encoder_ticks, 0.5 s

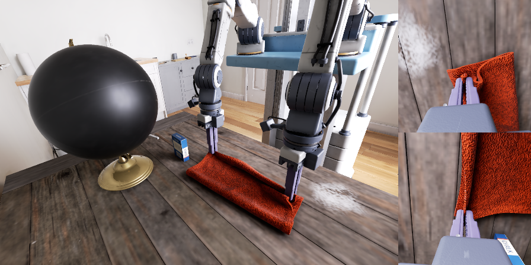R joints -24 63 83 0 34 -66, 740 22 30, 1 0 -100, 100 0 1, 4. L joints 13 60 90 0 30 77, 743 295 30, 0 0 -100, 100 0 0, 5. Torso joints 736. Camera 1092 426 381, -53 -71 -46, -77 63 -9
1773,2765,2988,2049,2436,1300,4,2200,2731,3077,2047,2386,2922,5,736

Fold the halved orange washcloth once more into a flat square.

1772,2767,2990,2046,2433,1302,1,2200,2733,3078,2044,2383,2924,0,736
